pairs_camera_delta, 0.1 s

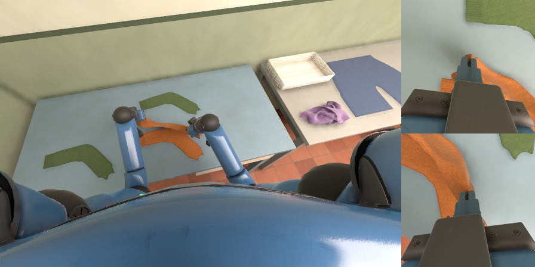R -53 -25 772, -39 6 92, 68 -66 33, 4. L -330 -87 805, -13 -8 99, 97 -22 11, 4. Base. Camera 1581, 0 -45 -90

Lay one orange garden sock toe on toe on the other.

R: position x=+16 y=+36 z=+6 rotation rx=+0.0 ry=+0.1 rz=-0.9 grip=+2 | L: position x=+15 y=+39 z=+6 rotation rx=-0.1 ry=-0.3 rz=-0.3 grip=+1 | base forward=+0 left=+0 turn_left=+0.0
